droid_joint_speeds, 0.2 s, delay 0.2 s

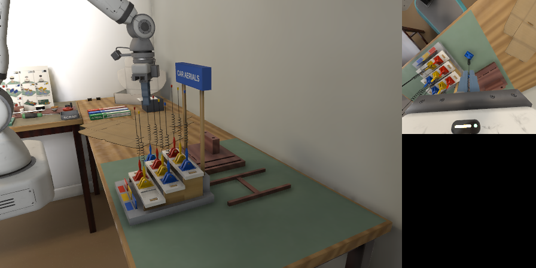R joints 2 9 118 0 52 34, 479 -17 238, 0 0 -100, 59 81 0, 3. Torso joints 479. Base. Camera 159 -866 431, 50 80 -33, 85 -53 -1

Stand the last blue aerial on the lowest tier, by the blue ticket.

[0.40, -0.48, 0.26, -0.01, 0.21, -0.11, 1.00, 0.000, 0.000, 0.000, 0.00]
